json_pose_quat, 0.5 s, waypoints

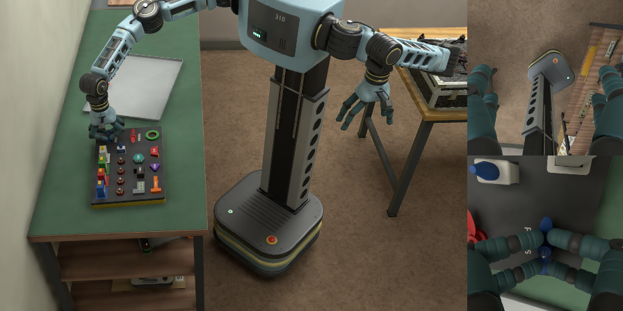R 578 -309 883, -4 8 -100, 79 -60 -8, 2, tips 19 -9 108, 19 10 110, -19 9 108, -19 -11 111. L 235 422 1173, 0 0 -100, 80 -60 0, 112, tips 19 66 131, 19 -66 131, -19 -66 131, -19 66 131. Base. Camera 1289 816 2046, -56 -45 -70, -65 76 3
{"right": {"position": [0.578, -0.309, 0.883], "rotation": [0.047, -0.896, -0.442, -0.001], "gripper": 0.002, "thumb": [0.019, -0.009, 0.108], "index": [0.019, 0.010, 0.110], "middle": [-0.019, 0.009, 0.108], "ring": [-0.019, -0.011, 0.111]}, "left": {"position": [0.235, 0.422, 1.173], "rotation": [0.001, -0.896, -0.445, 0.001], "gripper": 0.112, "thumb": [0.019, 0.066, 0.131], "index": [0.019, -0.066, 0.131], "middle": [-0.019, -0.066, 0.131], "ring": [-0.019, 0.066, 0.131]}, "base": [0.000, 0.000, 0.000]}

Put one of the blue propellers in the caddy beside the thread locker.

{"right": {"position": [0.578, -0.309, 0.879], "rotation": [0.046, -0.896, -0.442, -0.002], "gripper": 0.003, "thumb": [0.019, -0.011, 0.109], "index": [0.019, 0.010, 0.108], "middle": [-0.019, 0.011, 0.109], "ring": [-0.019, -0.010, 0.109]}}
